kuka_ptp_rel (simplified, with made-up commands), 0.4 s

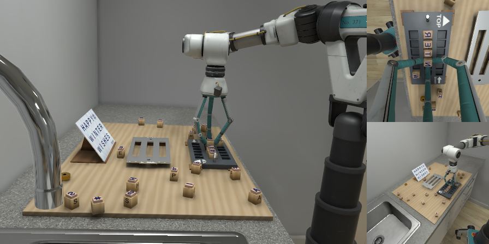R joints 63 58 -71 116 -105 92 -70, 404 -203 59, 0 0 -100, 58 -82 0, 20, tips 0 -18 199, 16 10 199, -11 6 199. Torso joints 461. Base. Camera 935 611 360, -45 -86 -25, -89 46 5

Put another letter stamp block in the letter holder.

PTP_REL {A1 -0.82, A2 -0.14, A3 -0.41, A4 -0.44, A5 -0.90, A6 -0.88, A7 -0.22}
GRIP(4.9)
